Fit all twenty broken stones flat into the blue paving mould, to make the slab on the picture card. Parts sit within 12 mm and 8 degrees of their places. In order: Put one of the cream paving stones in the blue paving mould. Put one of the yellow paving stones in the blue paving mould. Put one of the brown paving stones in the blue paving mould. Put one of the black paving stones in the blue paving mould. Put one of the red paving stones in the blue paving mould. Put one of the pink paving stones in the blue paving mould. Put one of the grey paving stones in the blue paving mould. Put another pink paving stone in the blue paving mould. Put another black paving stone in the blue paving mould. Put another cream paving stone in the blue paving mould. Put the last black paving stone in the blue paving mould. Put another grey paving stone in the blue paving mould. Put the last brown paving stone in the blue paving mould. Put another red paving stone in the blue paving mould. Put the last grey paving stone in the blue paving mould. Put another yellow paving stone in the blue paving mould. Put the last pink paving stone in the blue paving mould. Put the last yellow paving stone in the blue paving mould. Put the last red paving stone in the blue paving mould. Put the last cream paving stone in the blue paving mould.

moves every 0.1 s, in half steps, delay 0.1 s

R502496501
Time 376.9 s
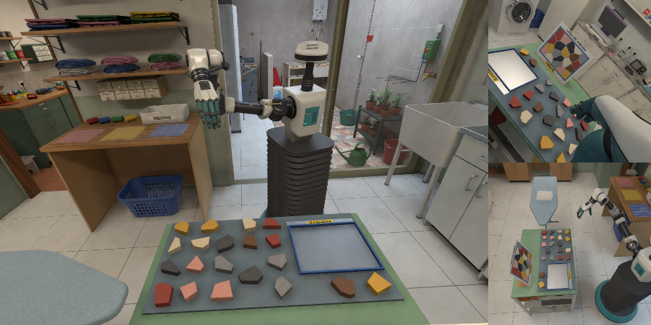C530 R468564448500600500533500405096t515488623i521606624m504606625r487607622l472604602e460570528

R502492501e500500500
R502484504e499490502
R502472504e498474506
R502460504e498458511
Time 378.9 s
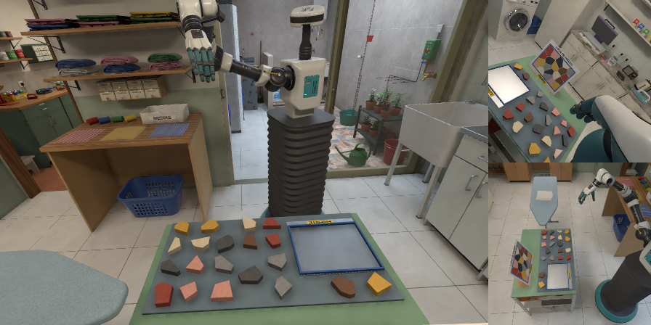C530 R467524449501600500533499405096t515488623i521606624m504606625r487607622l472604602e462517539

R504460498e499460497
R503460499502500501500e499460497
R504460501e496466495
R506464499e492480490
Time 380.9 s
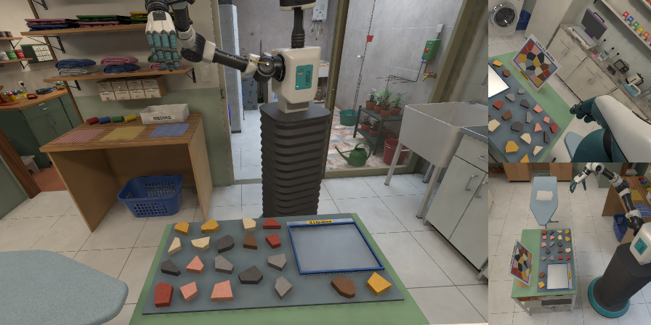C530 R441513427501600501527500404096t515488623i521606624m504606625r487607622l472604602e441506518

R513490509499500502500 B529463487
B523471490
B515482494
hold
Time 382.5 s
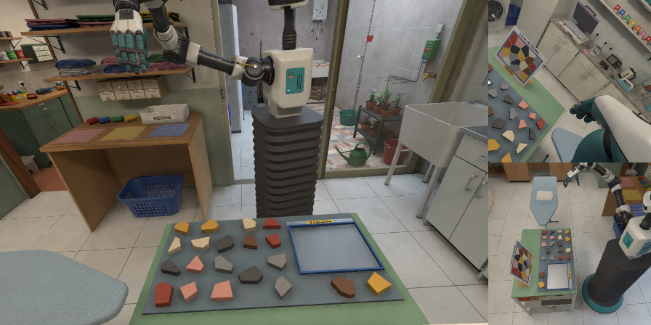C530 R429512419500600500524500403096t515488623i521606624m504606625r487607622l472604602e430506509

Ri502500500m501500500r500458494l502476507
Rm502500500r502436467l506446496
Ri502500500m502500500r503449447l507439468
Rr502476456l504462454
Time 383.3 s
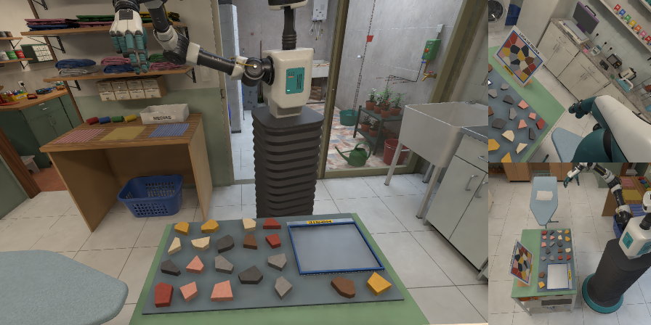C530 R429513418500600500524500403096t515488623i524605624m506606625r490540569l479539560e430506509

R503506495502498501500r500500498
R507518490502494501500r500500499
R508532481503492502500
R509548475505488503500
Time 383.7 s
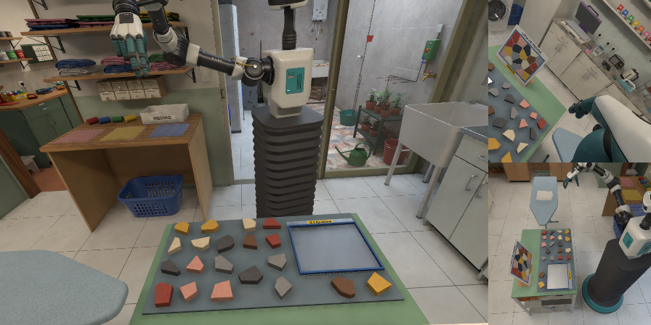C530 R429516417499600501527501404096t515488623i524605624m506606625r490540567l479539559e430508507

R512562470505484503500
R517576466505480503500
R522588462507476504500
R525600461507474504500
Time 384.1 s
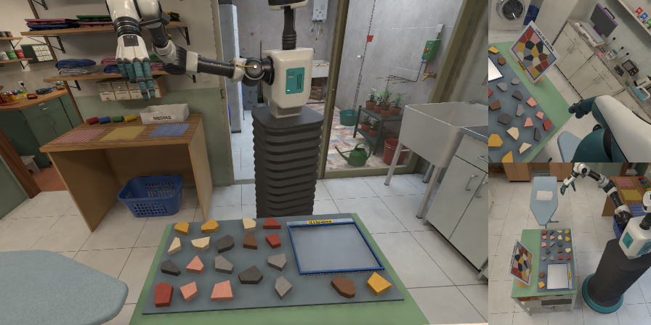C530 R432532410497600505540506409096t515488623i524605624m506606625r490540567l479539559e428517500

R531612463507472504500
R539622466507470504500
R545630467507466504500
R554636473505464503500
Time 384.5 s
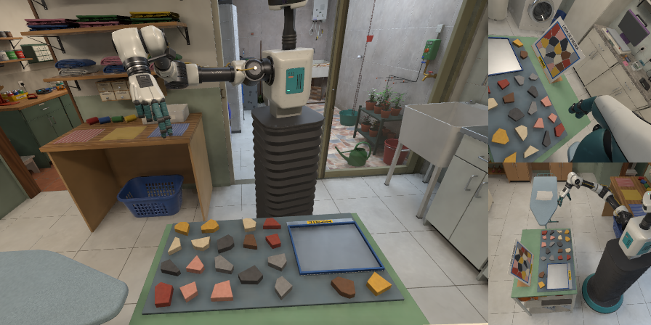C530 R438557403492599509558512420096t515488623i524605624m506606625r490540567l479539559e429535491

R560640477503464499500
R563638488503466499500
R570636495501466498500
R575632501499466497500
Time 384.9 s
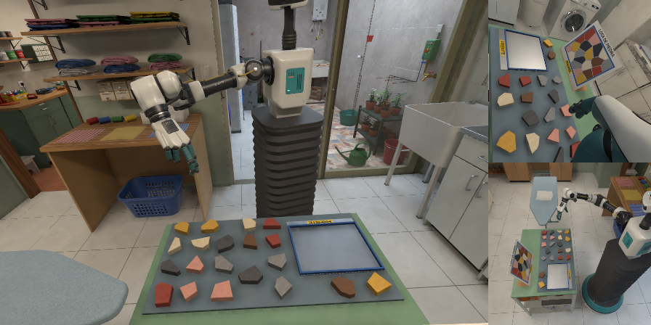C530 R451587399490599509577513437096t515488623i524605624m506606625r490540567l479539559e434554485

R581630507499466497500
R582622513498466496500
R585616520499468494500
R583604523497472493500
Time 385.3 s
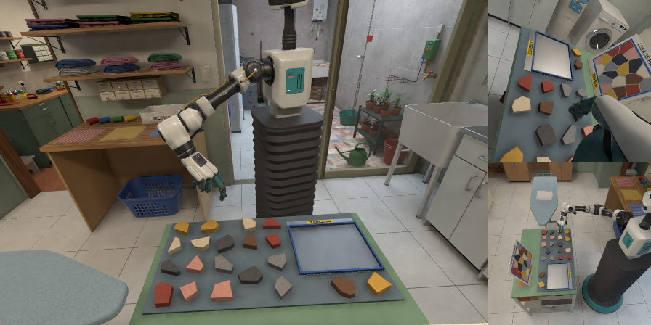C530 R467614401492599506590510458096t515488623i524605624m506606625r490540567l479539559e443575484

R581594526495474492500
R577582529495476492500
R570572529497480493500
R564560527497482493500
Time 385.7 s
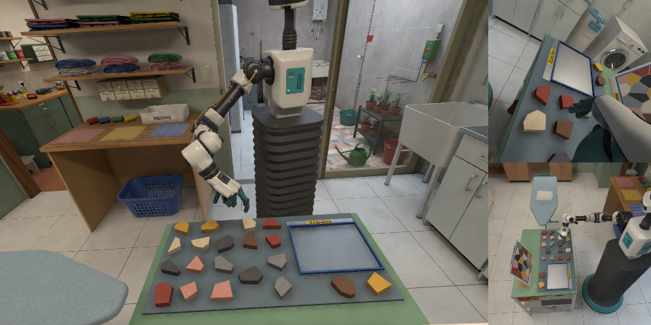C530 R483632406496600503596505473096t515488623i524605624m506606625r490540567l479539559e453589487

R556550524496484495500
R546538521496488495500
R538528518498492496500
R527518513498494496500
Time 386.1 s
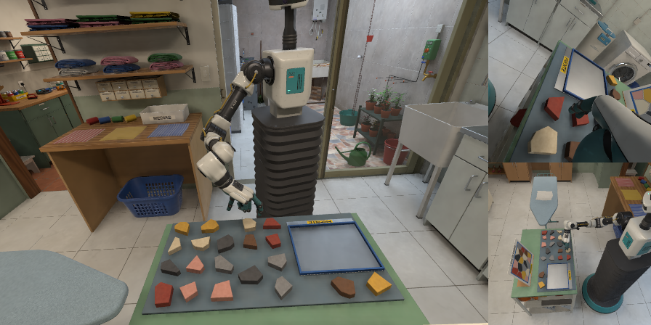C530 R493641411499600500598501482096t515488623i524605624m506606625r490540567l479539559e460597490

R516508508
R507502504
hold
hold
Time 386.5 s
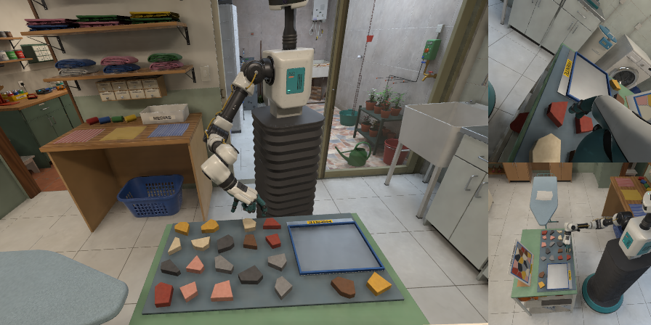C530 R495643412500600500599500484096t515488623i524605624m506606625r490540567l479539559e461598491

hold
hold
R502496501
R503494502
hold
hold
R502496501
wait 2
R503504499t500511501i500485501m500488500
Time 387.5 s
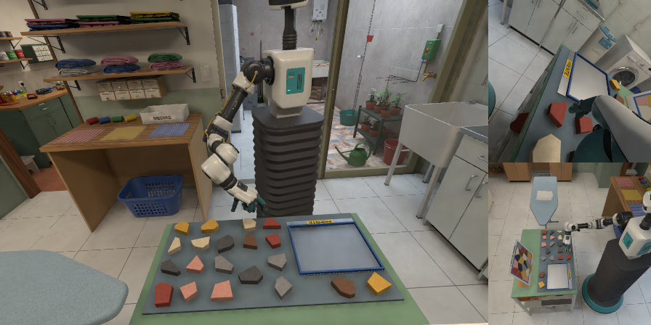C530 R495642412500600500599500484096t515488623i524605624m506606625r490540567l479539559e461598491

R503514499
R503526499t500513501i500487500m500488500
R502530501t500511500i500497500m500489500
R502526501t500506500i500496500m500495500
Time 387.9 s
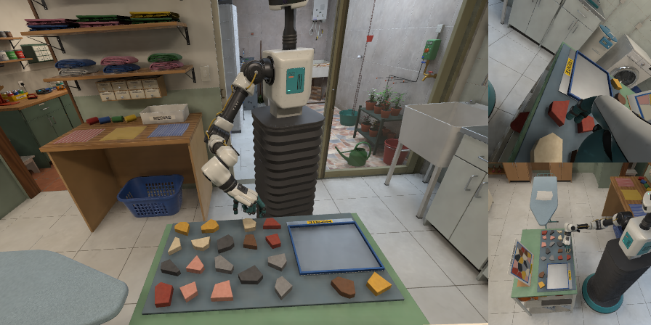C530 R495647411500600500599500484076t515501624i524590625m506593625r490540567l479539559e463600491

R502520501t500505500m500495500
R502510501t500503500m500499500r500500499
Rt500510500i500495500m500495499r500500497l500501498
Rt500503500i500498500m500498500r500500499l500501500
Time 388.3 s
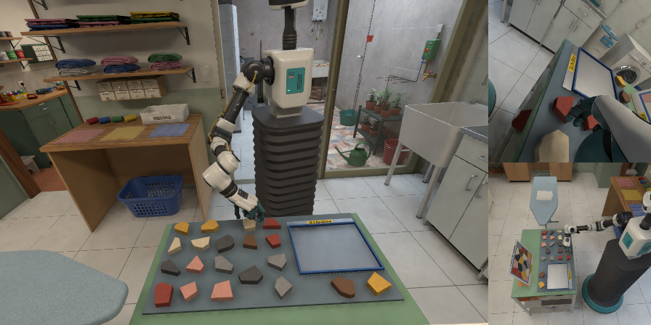C530 R495650411500600500599500484065t515507624i524586625m506587625r490540566l479539559e465601491

Rt500498500i500501500m501500500l500500501
Rm500501500
R502504501t500497500m500501500
R502514501
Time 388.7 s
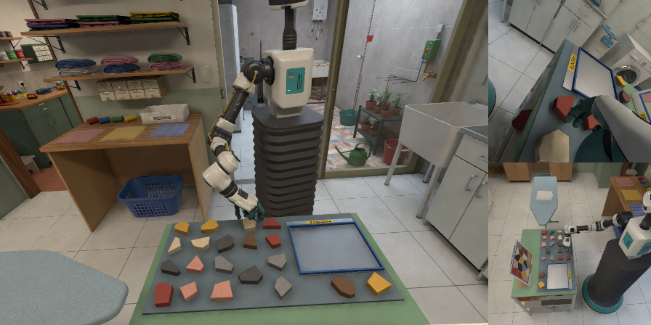C530 R495650411500600500599500484063t515508624i524586625m506586625r490540566l479539560e465601491

R502522501
R502524501
R503520499
R503514499
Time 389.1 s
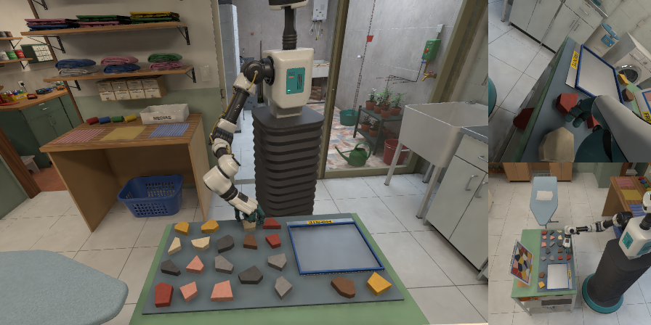C530 R495656412501600500599500484064t515507624i524586625m506586625r490540566l479539560e468602491

R502508501t500512500i500488500m500488500
R502504501
Rt500511500i500488500m500488500
R502498501t500499500i499500500m500501500
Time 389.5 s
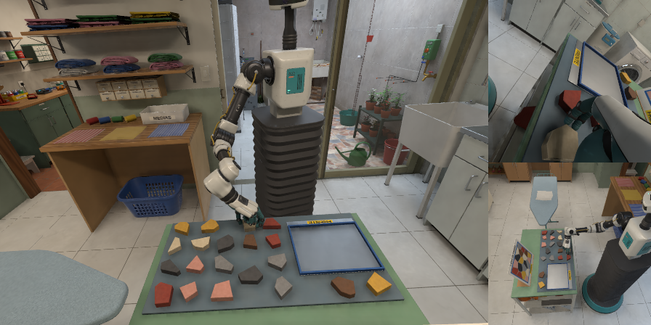C530 R495658411500600500599500484047t515515625i524578626m506577625r490540566l479539560e468603491

Rt500504499i499499499m500500499r500501499l500500499
Rt501510498i499497499m500498498r500500497l501500497
Rt501512498i500495499m500495498
R502494501t501512498i500492499m500493499r500500497
R502478501m500492499r500500497l501500497
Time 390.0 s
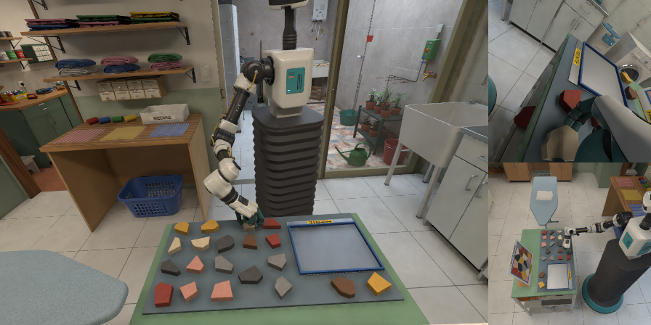C530 R495658411500600500599500484046t515517624i524578625m506577625r490540563l479539557e468603491

R504460501
R515448495t501512499m500494499r500500497
R531446489500504500500r500501497l500500498
R557462478500510500500
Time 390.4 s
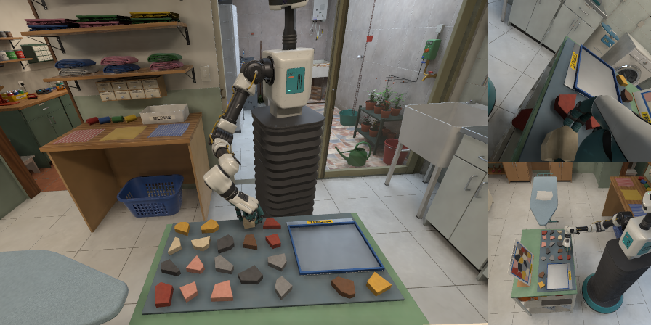C530 R497650411500600500599500484045t515516624i524577625m507576625r490540560l479539554e467602490

R581482467500516500500
R600496460500518500500t501513498r500501498l500501498
R609498454499520502500
R612496453499522502500
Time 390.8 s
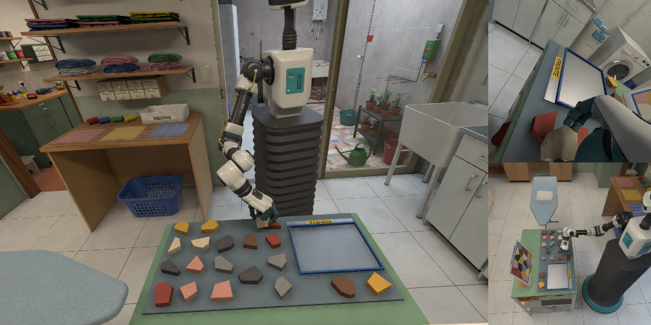C530 R514647403501600500596499473045t515516624i524577625m507576625r490541557l479540552e487608485

R612494453500522500500r499501499l500501499
R612494453500522500500
R609496454499520502500
R600496460497518501500
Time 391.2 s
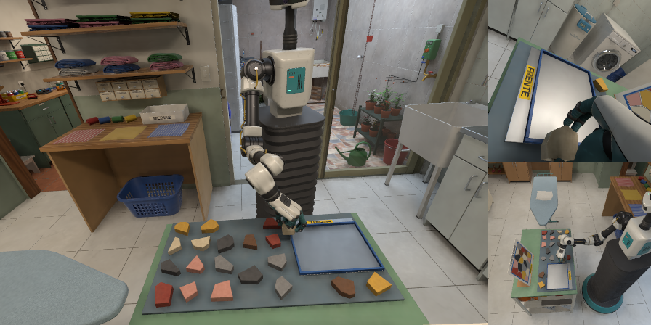C530 R537647393500600501591500458045t515516624i524577625m507576625r490542556l478541551e511607478

R583498468497516501500
R555502478
R534504489499506502500
R514504497
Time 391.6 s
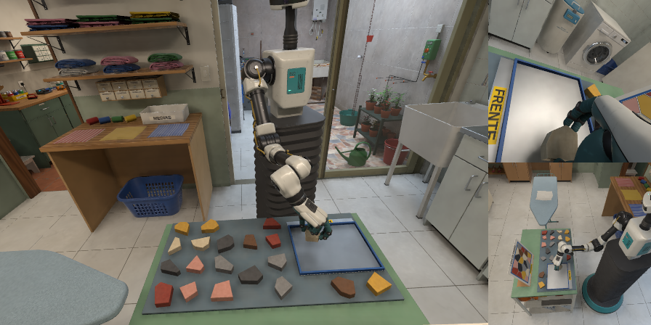C530 R552648387500600500587500450045t515516624i524577625m507576625r490542556l478541551e522604475

R504498501498502499500
hold
hold
hold
